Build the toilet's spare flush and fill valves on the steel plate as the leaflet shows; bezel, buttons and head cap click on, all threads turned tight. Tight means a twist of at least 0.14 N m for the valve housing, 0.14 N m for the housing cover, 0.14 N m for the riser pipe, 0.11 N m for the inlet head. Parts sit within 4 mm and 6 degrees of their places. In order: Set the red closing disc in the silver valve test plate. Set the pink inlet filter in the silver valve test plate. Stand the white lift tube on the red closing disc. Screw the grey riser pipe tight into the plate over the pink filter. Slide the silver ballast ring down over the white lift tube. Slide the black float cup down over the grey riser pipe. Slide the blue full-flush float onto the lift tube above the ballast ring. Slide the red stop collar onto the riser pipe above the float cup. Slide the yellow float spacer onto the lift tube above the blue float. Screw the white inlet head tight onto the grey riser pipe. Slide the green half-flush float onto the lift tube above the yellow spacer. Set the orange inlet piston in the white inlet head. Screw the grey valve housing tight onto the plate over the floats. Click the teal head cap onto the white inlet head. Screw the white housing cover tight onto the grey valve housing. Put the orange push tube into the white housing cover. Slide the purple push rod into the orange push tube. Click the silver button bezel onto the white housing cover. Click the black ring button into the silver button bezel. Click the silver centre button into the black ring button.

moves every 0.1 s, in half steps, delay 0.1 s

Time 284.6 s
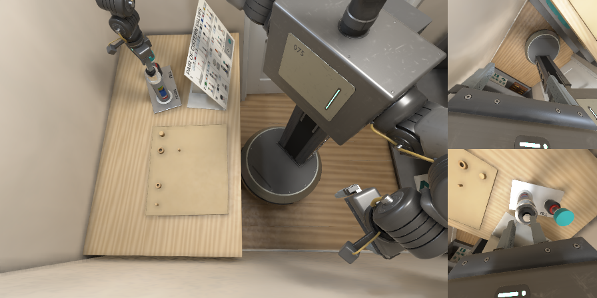C571 R413694404500600499433500574031e442614456 L564645257508599507459497591110e621558244

R535470404500500498540e475452430
R535478404500500500540e477458428
R533488412500500500540
R529494424498500498536
R521500446
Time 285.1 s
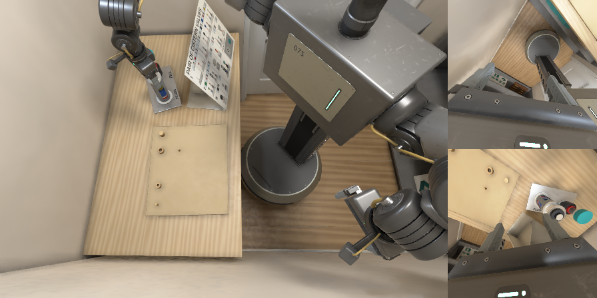C571 R422686381499600501433499574088e436602438 L564645256508599507459497591110e621558244

R512504468
R504504486
hold
hold
hold
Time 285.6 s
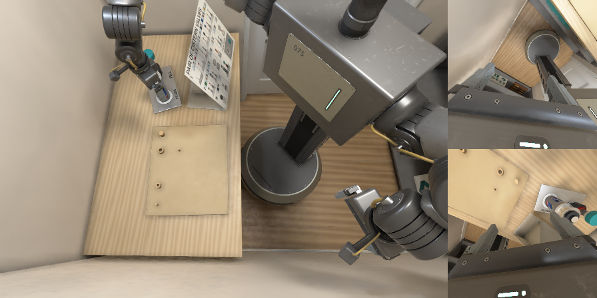C571 R425687373500600500433500574110e434601431 L564645256508599507459497591110e621558244

hold
hold
hold
hold
hold
